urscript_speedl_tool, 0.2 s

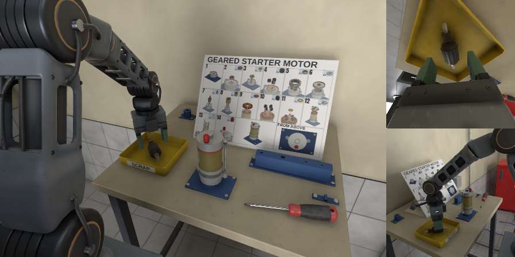R -152 408 622, 0 100 0, 93 0 36, 66. Base. Camera 471, -3 51 86, 100 6 0

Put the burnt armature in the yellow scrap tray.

speedl(in_tool([-0.004, 0.000, -0.182, -0.01, 0.01, 0.00]), a=5)
rq_move(66)
set_base([0.000, 0.000, 0.00])
